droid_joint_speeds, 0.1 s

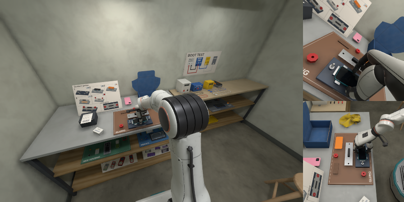R joints -5 17 108 -8 22 -2, 689 73 49, -1 0 -100, 100 6 -1, 33, tips 21 29 177, 21 103 178, 9 64 89, -14 61 79, -31 59 72. Torso joints 391. Camera 28 135 677, 81 -21 -55, -25 -97 0

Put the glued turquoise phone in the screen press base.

[0.00, 0.00, 0.00, 0.00, 0.00, 0.00, 0.87, 0.000, 0.000, 0.000, 0.000, 0.000, 0.000, 0.000, 0.000, 0.000, 0.000, 0.000, 0.000, 0.000, 0.000, 0.000, 0.000]
